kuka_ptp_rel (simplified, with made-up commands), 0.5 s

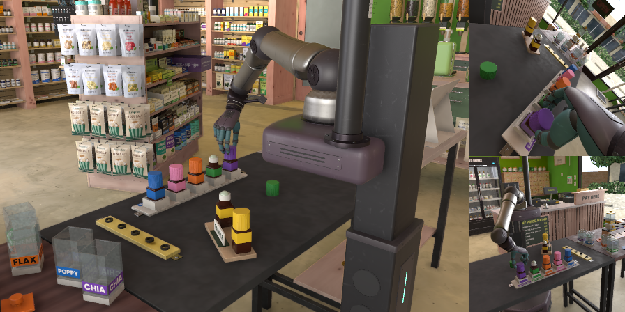R joints 28 82 -11 38 -144 -90 35, 577 -233 116, 0 0 -100, -22 97 0, 50, tips 15 14 124, 24 79 125, 6 79 125, -10 40 66, -21 39 59. Torso joints 831. Base. Camera -442 946 582, 62 -73 -30, -76 -65 0

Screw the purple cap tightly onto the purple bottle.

PTP_REL {A1 0.39, A2 -1.71, A3 0.11, A4 3.80, A5 2.25, A6 3.39, A7 2.73}
GRIP(36.5)
SET_thumb({thumb_x 0.3, thumb_y 6.7, thumb_z 0.1})
SET_index({index_x 0.0, index_y -7.6, index_z 0.1})
SET_middle({middle_x 0.0, middle_y -9.3, middle_z 0.0})
